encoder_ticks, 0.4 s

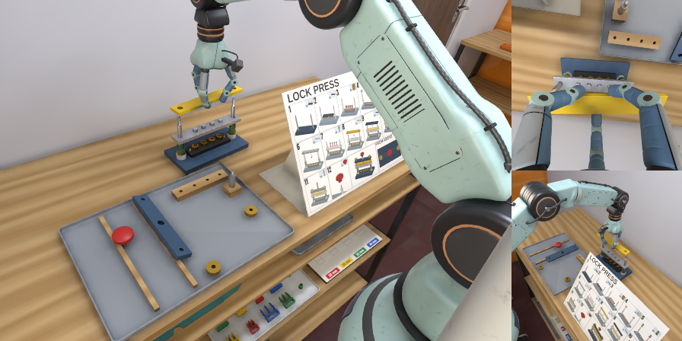R joints -1 46 58 0 72 -67, 637 4 185, -2 -1 -100, 38 93 -1, 44, tips 0 -28 146, 25 14 146, -30 17 146. Torso joints 309. Base. Camera -29 428 612, 57 -52 -64, -61 -79 9
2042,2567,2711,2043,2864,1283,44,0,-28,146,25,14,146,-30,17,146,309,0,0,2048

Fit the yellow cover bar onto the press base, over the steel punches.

2048,2606,2671,2045,2859,1326,30,0,-26,145,22,14,145,-23,12,145,309,0,0,2048
